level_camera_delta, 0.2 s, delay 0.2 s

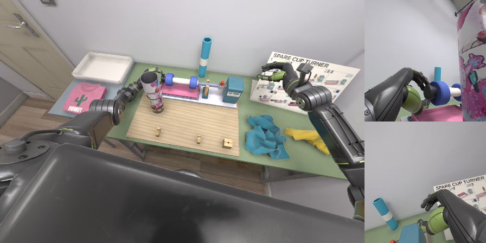R 349 408 458, -58 55 60, 61 -19 77, 29, tips 15 25 125, 24 68 126, 6 69 125, -10 41 66, -21 39 59. L -112 537 557, 96 26 14, -11 75 -65, 25, tips 7 -27 123, 25 -69 125, 6 -65 124, -10 -43 56, -22 -42 51. Base. Head 14 62. Camera 1399, 0 88 47, 100 0 0

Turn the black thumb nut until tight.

R500500500500500500500t500500500m500500500l500500500 L500499500500500500505t499504500i500497500m500497500r500500500l500500500 B500500500 E500499
